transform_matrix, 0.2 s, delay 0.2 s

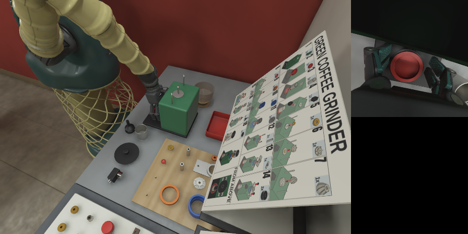R 556 -143 799, 22 -1 -98, -3 -100 0, 91. Camera 879 -715 1491, -26 61 -75, 93 37 -2
matrix: 0.976 -0.032 0.217 0.556 -0.031 -0.999 -0.009 -0.143 0.218 0.002 -0.976 0.799; gripper: 0.091

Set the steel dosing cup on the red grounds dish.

matrix: 0.976 -0.024 0.218 0.553 -0.023 -1.000 -0.007 -0.145 0.218 0.002 -0.976 0.812
